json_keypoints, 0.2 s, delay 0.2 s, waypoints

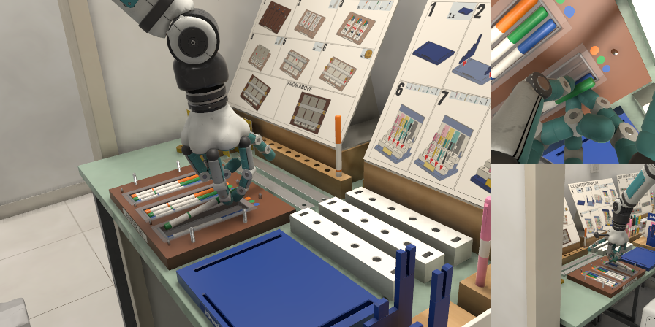R 512 -199 52, 10 0 -100, 0 -100 0, 8, tips 0 -11 147, 110 -36 130, 8 11 147, -7 11 147, 20 7 93. Base. Camera 205 -822 392, 45 81 -39, 85 -52 -9
{"arm": {"points": [500.5, -199.2, 171.7, 511.9, -185.2, 52.2, 512.0, -213.5, 52.2], "thumb": [0.0, -10.5, 146.6], "index": [109.9, -35.6, 130.4], "middle": [7.5, 10.8, 147.1], "ring": [-7.1, 10.6, 147.3], "little": [20.1, 6.6, 93.3]}, "base": [0.0, 0.0, 0.000]}

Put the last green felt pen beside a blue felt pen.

{"arm": {"points": [500.5, -197.8, 169.7, 512.0, -188.0, 50.2, 512.0, -208.0, 50.2], "thumb": [0.0, -1.2, 141.3], "index": [111.1, -35.9, 129.4], "middle": [4.4, 3.0, 142.9], "ring": [-3.5, 1.9, 142.3], "little": [20.1, 6.7, 94.7]}, "base": [-0.1, 0.2, 0.001]}
